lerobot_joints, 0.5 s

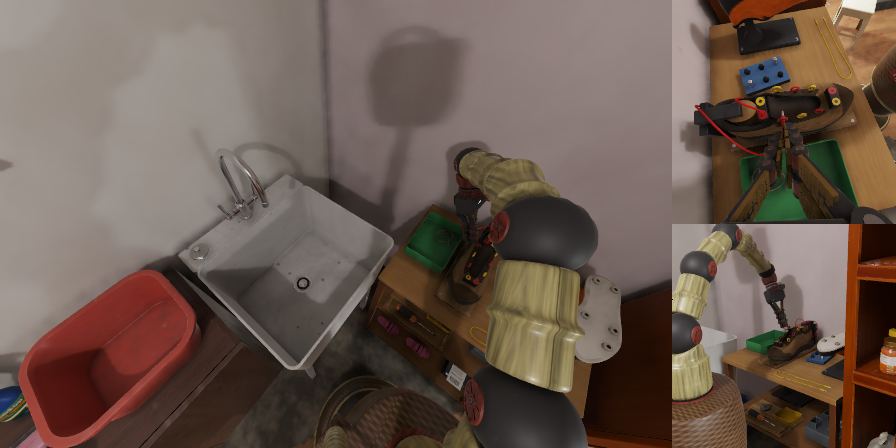R joints -23 37 17 66 -24 75 -48, 678 157 141, -7 -45 -89, -99 16 -1, 1. Torso joints 160. Base. Head 39 54. Camera 37 241 841, 46 37 -81, 62 -78 0
{"j1.pos": -22.8, "j2.pos": 36.9, "j3.pos": 17.4, "j4.pos": 66.2, "j5.pos": -23.5, "j6.pos": 75.4, "j7.pos": -48.4, "grip.pos": 1, "t1.pos": 159.5, "forward.pos": 0.0, "left.pos": 0.0, "turn_left.pos": 0.0, "pan.pos": 38.6, "tilt.pos": 53.9}

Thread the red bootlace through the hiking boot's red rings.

{"j1.pos": -26.1, "j2.pos": 44.0, "j3.pos": 15.7, "j4.pos": 60.8, "j5.pos": -31.9, "j6.pos": 85.7, "j7.pos": -44.1, "grip.pos": 0, "t1.pos": 159.5, "forward.pos": 0.1, "left.pos": 0.0, "turn_left.pos": 0.0, "pan.pos": 38.5, "tilt.pos": 53.9}
